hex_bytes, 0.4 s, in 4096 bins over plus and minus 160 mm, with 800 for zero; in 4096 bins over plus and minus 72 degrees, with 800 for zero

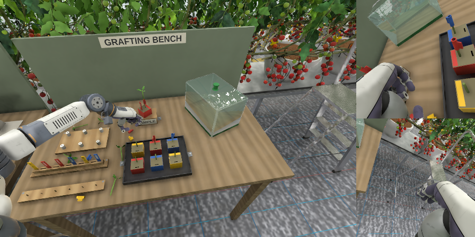R 588 254 118, 0 100 0, 26 0 97, 96, tips 15 -12 123, 21 106 124, 4 106 125, -13 107 122, -28 104 102. L -214 583 518, 6 100 -2, -82 3 -57, 16, tips 17 -25 107, 17 -69 108, 6 -44 74, -10 -40 66, -22 -39 59. Base. Head 15 45. Camera 665, 0 71 71, 100 0 0

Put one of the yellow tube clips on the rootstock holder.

80080080080080080000080080080080080080080080080080080080080080080075A8A39767DC707831D56800800800800800800800800800800800800800800800800800800800800
